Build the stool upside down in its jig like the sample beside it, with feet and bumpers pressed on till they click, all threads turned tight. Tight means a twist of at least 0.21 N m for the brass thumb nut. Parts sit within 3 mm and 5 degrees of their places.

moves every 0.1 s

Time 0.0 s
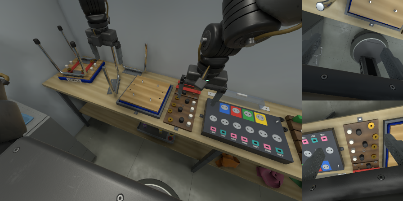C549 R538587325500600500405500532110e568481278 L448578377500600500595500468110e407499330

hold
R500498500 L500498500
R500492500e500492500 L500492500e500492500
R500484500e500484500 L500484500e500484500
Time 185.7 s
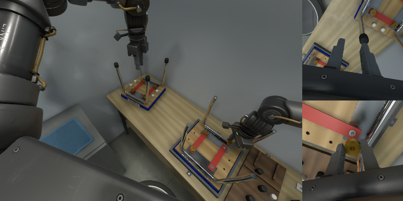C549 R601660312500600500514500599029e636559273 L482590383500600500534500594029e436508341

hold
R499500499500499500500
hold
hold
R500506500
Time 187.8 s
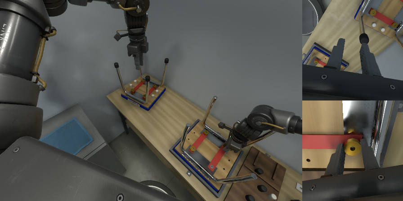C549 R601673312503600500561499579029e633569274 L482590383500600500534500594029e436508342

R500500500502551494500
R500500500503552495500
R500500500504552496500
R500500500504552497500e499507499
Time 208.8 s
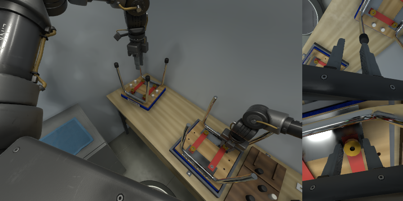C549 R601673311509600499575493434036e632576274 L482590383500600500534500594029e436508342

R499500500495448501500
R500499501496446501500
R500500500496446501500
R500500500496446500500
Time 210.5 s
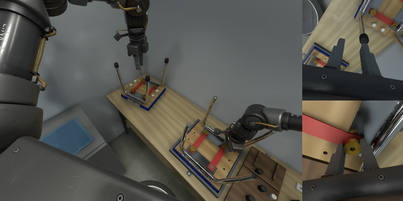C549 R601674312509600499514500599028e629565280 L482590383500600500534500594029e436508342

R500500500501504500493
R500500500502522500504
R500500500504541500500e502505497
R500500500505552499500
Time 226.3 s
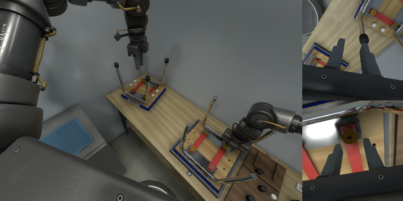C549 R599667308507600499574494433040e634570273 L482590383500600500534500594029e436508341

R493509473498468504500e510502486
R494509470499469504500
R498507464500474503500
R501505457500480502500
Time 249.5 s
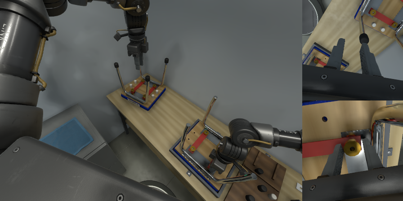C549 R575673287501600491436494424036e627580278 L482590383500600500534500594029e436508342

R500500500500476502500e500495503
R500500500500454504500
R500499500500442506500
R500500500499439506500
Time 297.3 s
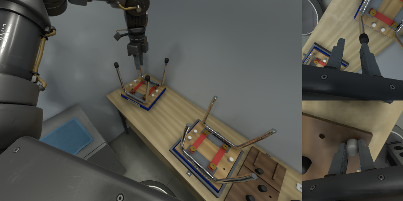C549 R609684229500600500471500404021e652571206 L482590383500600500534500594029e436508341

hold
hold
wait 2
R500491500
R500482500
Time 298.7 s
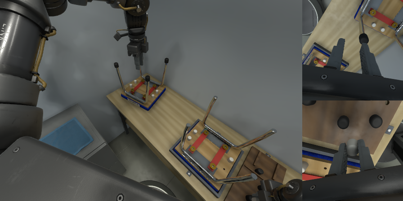C549 R604663256500600500472500404020e653566228 L482590383500600500534500594029e436508341

R483493553500494500500
R479498551500490500500
R477501549500487500500
R477504544500486500500
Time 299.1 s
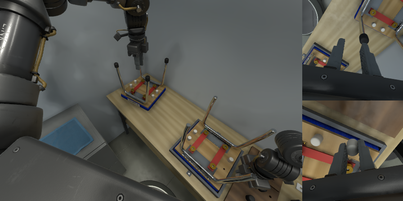C549 R595662278500600499487499401020e646567252 L482590383500600500534500594029e436508341

R481506533501488500500
R487507521501492500500e488504522
R494505509e494501511
hold
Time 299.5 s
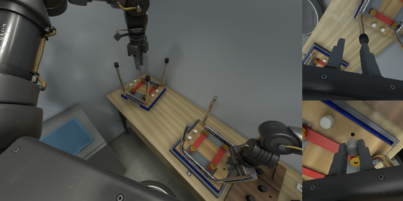C549 R591664285500600500497500400020e641568264 L482590383500600500534500594029e436508341

hold
hold
hold
R500506500
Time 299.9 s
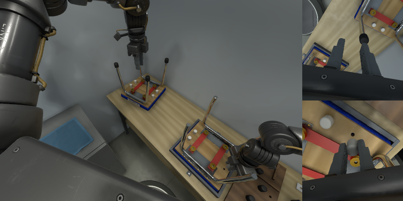C549 R591664285500600500497500400020e641568263 L482590383500600500534500594029e436508341

R501512500
R501518499
R501519499
R500519500
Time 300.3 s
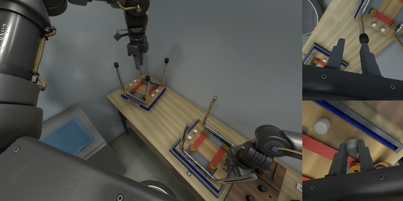C549 R591672285500600500497500400020e640573263 L482590383500600500534500594029e436508341

R500516500
R499514500
R500513500
R500513500
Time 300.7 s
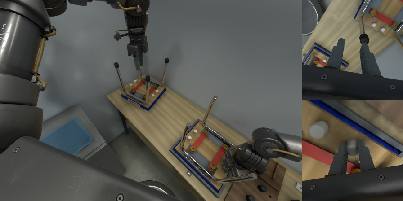C549 R591676286501600500497500400020e640576263 L482590383500600500534500594029e436508342

R500515500
hold
hold
hold
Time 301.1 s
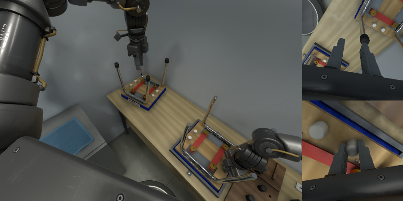C549 R592676286501600500497500400020e640577263 L482590383501600500534500594029e436508342

hold
R500510500
R500506500
R500502500
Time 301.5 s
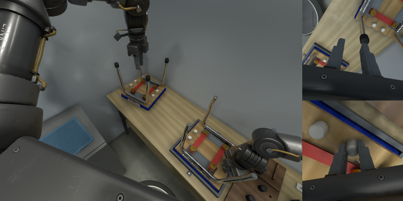C549 R591676286500600500497500400020e639577263 L482590383500600500534500594029e436508342

R500499500
R500498500
hold
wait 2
R500498500500500500514
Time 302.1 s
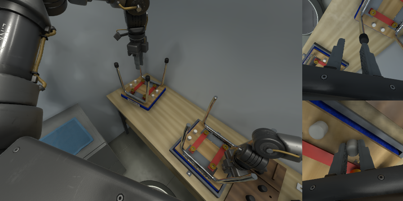C549 R591676285500600500497500400020e639577262 L482590383500600500534500594029e436508341

hold
hold
hold
hold
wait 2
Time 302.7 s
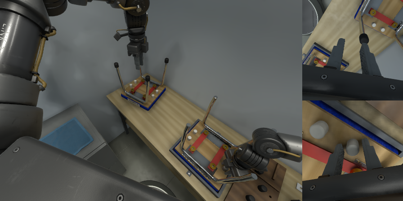C549 R591675285500600500497500400034e639576263 L482590383500600500534500594029e436508341

R500493500
R501485499
R505479494e507483495
R510479486499498500506
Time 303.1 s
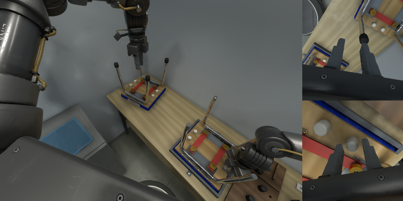C549 R592670284500600500497500400034e641573262 L482590383500600500534500594029e436508341

R518485475499495500500
R525493466500491500500
R529501460500487501500
R529506459500486501500
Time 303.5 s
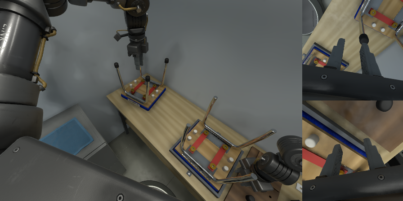C549 R601667272500600500509500400040e649569246 L482590383500600500534500594029e436508342

R528510461500488500500
R525512466500491500500
R518513474500494500500
R511512484
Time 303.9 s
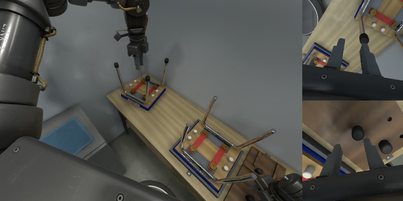C549 R611671258500600500523500403040e653569226 L482590383500600500534500594029e436508342

R505507493
R502503498
hold
hold
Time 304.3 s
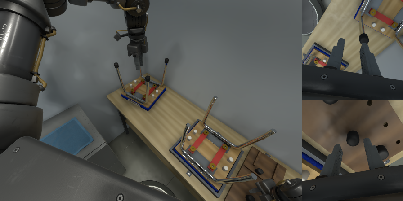C549 R613673256500600500523500403040e653569223 L482590383500600500534500594029e436508341

hold
R499506500
R499514500
R499520499e497508510
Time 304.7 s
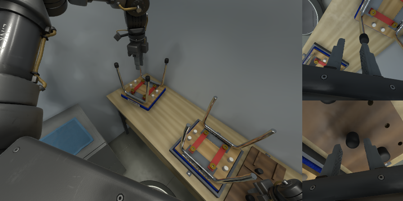C549 R612677256500600500523500403040e653571224 L482590383500600500534500594029e436508342

R499521500500499499500e497510510
R499519500
R499515499
R500508500
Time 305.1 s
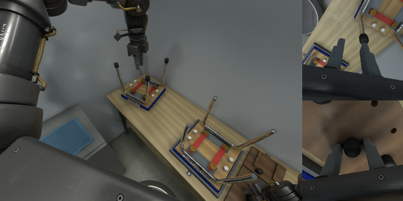C549 R612684256500600500524500403040e652575227 L482590383500600500534500594029e436508341

hold
hold
R500499500500500500460
hold
R500500500
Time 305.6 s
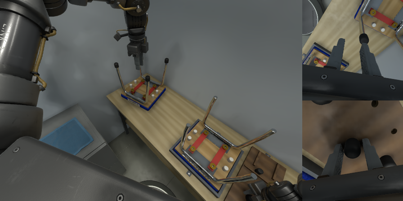C549 R612685256500600500524500403029e652575227 L482590383500600500534500594029e436508342

hold
hold
hold
R500491500
R499482502
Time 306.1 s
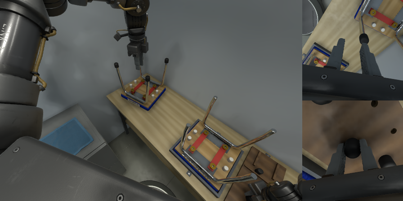C549 R612683256500600500524500403026e652574227 L482590383500600500534500594029e436508342

R497472508
R494466515
R490463526
R487462536e497482537
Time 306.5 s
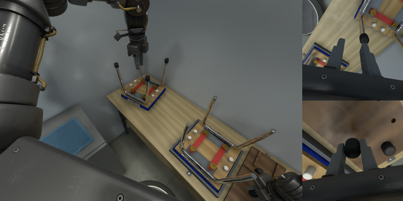C549 R610670262500600501524500403026e652569231 L482590383500600500534500594029e436508342

R485462540e494479544
R485461542
R484461542
R484462542e486473542
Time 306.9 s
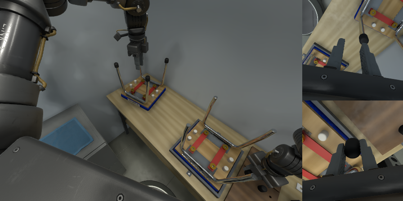C549 R604654279500600500524500403026e649560248 L482590383500600500534500594029e436508341

R483462543e483465542 Le500500500
R483463543e481463539
R483463542e480462534
R483463542e479464530
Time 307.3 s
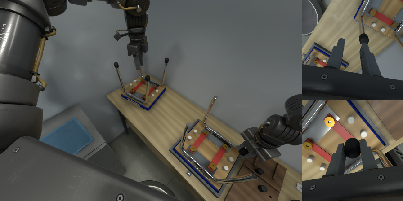C549 R597638296501600500524499403026e641545264 L482590383500600500534500594029e436508341

R483463543e474462530
R483465543e472464528
R484465545e471468526
R484466546
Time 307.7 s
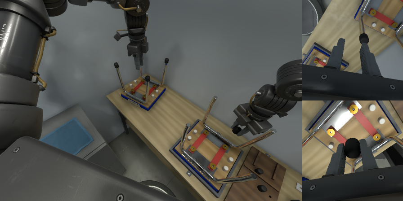C549 R590623315501600499524499403026e630530277 L482590383500600500534500594029e436508342

R483467545
R483466546e464472522
R484467545e460471521
R484467545e459477521
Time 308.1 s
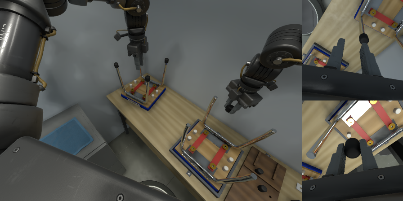C549 R583609334500600499524499403026e615519286 L482590383500600500534500594029e436508341

R484469544
R486474540
R490484531
R494493520
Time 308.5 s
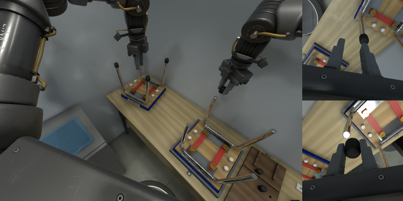C549 R577598350500600499524499403026e599515294 L482590383500600500534500594029e436508341

R498498509
hold
hold
hold
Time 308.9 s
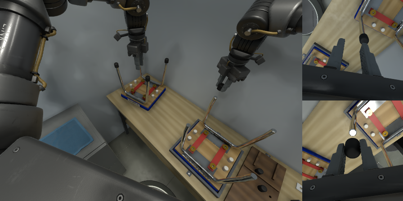C549 R576598353501600500524500403026e596515296 L482590383500600500534500594029e436508342

hold
hold
R500506500
R501513500
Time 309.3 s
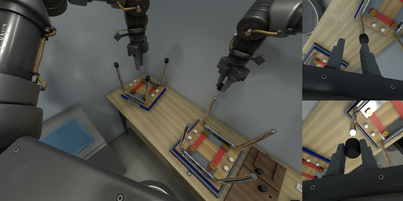C549 R576599353501600500524500403026e597516296 L482590383500600500534500594029e436508341

R502519500
R502521500
R501522500
R501520500
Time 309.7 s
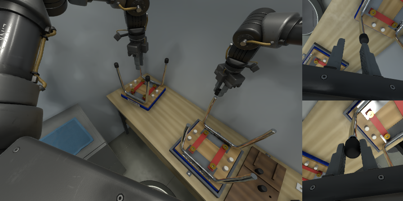C549 R577607353500600500524499403026e598521297 L482590383500600500534500594029e436508341

R500517500
R500515499
R500514499
R500515500
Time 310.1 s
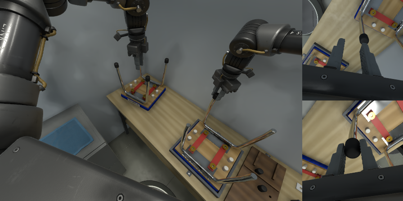C549 R577614353501600500524500403026e599525298 L482590383500600500534500594029e436508342

R500513500
R500512500
R500513500
R500515500
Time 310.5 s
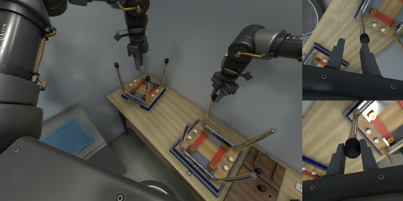C549 R577617354501600500524500403026e600528300 L482590383500600500534500594029e436508343

hold
hold
R500511500
R499507500
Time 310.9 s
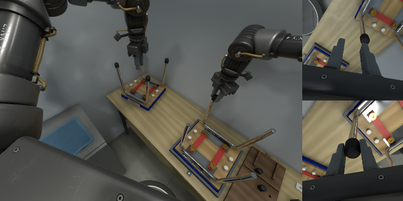C549 R577616353501600501524500403026e600527300 L482590383500600500534500594029e436508342

R499503500
R499499500
hold
R499498500
hold
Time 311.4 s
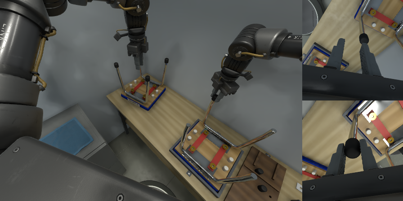C549 R577616353501600500524500403026e600527298 L482590383500600500534500594029e436508341

hold
R499498500499500500514
hold
hold
hold
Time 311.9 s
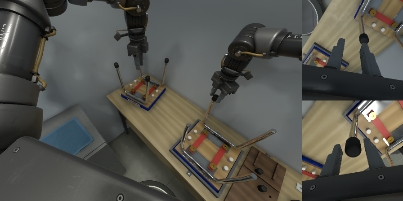C549 R577616353501600500524500403040e599527299 L482590383500600500534500594029e436508341

hold
hold
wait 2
R501500499
hold
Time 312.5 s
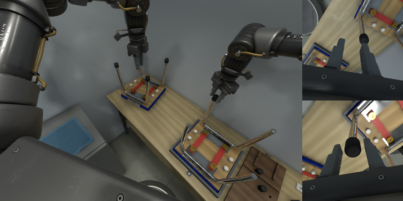C549 R577616353501600499524499403040e599527299 L482590383500600500534500594029e436508341

hold
hold
R499492500e498492498
R497483499e498486496
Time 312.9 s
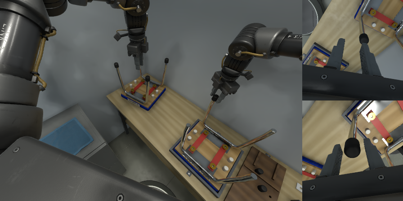C549 R577615352501600499524499403040e599526298 L482590383500600500534500594029e436508341

R490477495e497483495
R483479489
R482488480
R488499470
